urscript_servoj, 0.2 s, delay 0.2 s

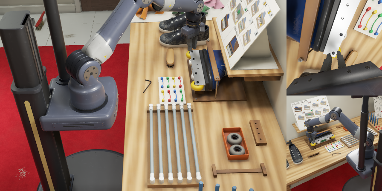R joints -38 58 53 0 69 90, 530 362 107, -1 -1 -100, -79 -61 1, 20. Torso joints 464. Base. Camera 326 -1271 1144, -2 78 -63, 100 0 -4
servoj([-0.6571, 1.0096, 0.9327, -0.0043, 1.2113, 1.5711])
rq_move(209)
set_torso([0.464])
set_base([0.000, 0.000, 0.0000])

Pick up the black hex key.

servoj([-0.6626, 0.7980, 1.3153, -0.0025, 1.0336, 1.9178])
rq_move(203)
